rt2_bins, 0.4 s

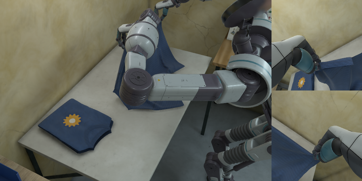R 731 -441 1087, 18 1 -98, 98 6 18, 0, tips 19 49 154, 30 63 155, 6 63 154. L 729 66 1167, 18 0 -98, -98 -1 -18, 0, tips 20 -45 154, 29 -64 155, 6 -60 153. Base. Camera 84 1228 1989, 34 -67 -66, -90 -44 -1

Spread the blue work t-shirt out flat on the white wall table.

0 141 128 118 127 126 126 255 128 128 128 128 128 128 128 128 128 143 127 118 127 126 128 255 128 128 128 128 128 128 128 128 128 128 128 128
